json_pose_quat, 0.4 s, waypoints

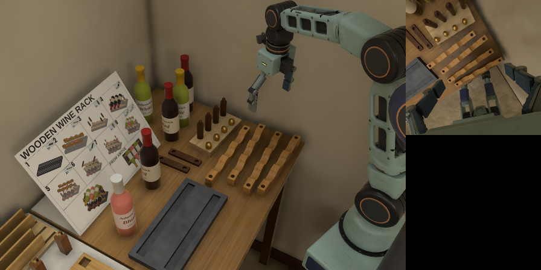R 466 -74 243, 0 0 -100, 0 -100 0, 138. Base. Camera -145 724 1070, 53 -47 -71, -65 -76 0
{"arm": {"position": [0.466, -0.074, 0.243], "rotation": [0.000, 1.000, 0.000, 0.000], "gripper": 0.138}, "base": [0.000, 0.000, 0.000]}

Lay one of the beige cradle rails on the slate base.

{"arm": {"position": [0.466, -0.074, 0.230]}}
